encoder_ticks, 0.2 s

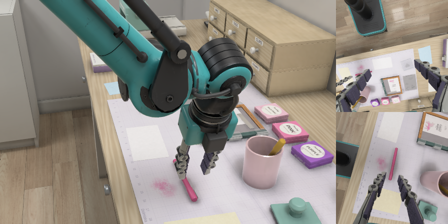R joints -4 54 140 20 88 93, 631 -46 883, 0 34 -94, 100 2 1, 36. L joints 10 19 126 0 90 -10, 505 260 1054, 0 0 -100, 0 100 0, 116. Torso joints 221. Camera 423 -580 1340, 24 83 -51, 96 -27 1
1999,2665,3638,2274,3051,3105,36,2159,2262,3480,2048,3071,1936,116,221

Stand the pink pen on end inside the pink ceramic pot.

1999,2692,3655,2276,3055,3112,36,2159,2262,3480,2048,3071,1936,116,221
